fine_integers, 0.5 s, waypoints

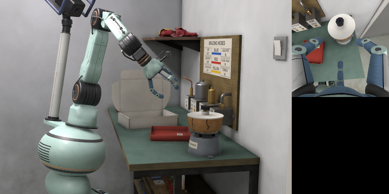R 80 -476 291, 59 -35 -73, -80 -38 -46, 91, tips 0 -59 147, 44 25 147, -44 26 147. Base. Camera -1019 -1563 477, 66 74 -15, 75 -66 0
7953,-47644,29108,-22878,17070,-11167,9079,0,-5867,14651,4384,2539,14657,-4392,2564,14656,0,0,0

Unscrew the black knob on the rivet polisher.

13943,-51641,28731,-17081,23735,-5663,6080,0,-3897,14652,3240,1801,14663,-3248,1825,14662,-6,10,0
